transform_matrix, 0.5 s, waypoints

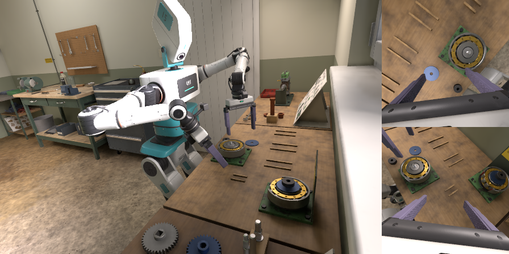R 416 -304 916, 33 38 -87, 75 -67 -1, 119. L 420 8 902, 4 -4 -100, -70 -71 0, 128. Base. Camera 755 -1019 1363, -49 79 -36, 87 48 -12
right matrix: 0.579 0.745 0.330 0.416 0.644 -0.667 0.376 -0.304 0.500 -0.005 -0.866 0.916; gripper: 0.119
left matrix: 0.710 -0.703 0.041 0.420 -0.701 -0.712 -0.044 0.008 0.060 0.002 -0.998 0.902; gripper: 0.128
base: 0.000 0.000 0.000

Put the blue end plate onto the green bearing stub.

right matrix: 0.579 0.745 0.330 0.416 0.644 -0.667 0.375 -0.304 0.500 -0.005 -0.866 0.916
left matrix: 0.706 -0.704 0.072 0.458 -0.700 -0.710 -0.072 0.067 0.102 0.001 -0.995 0.866; gripper: 0.089
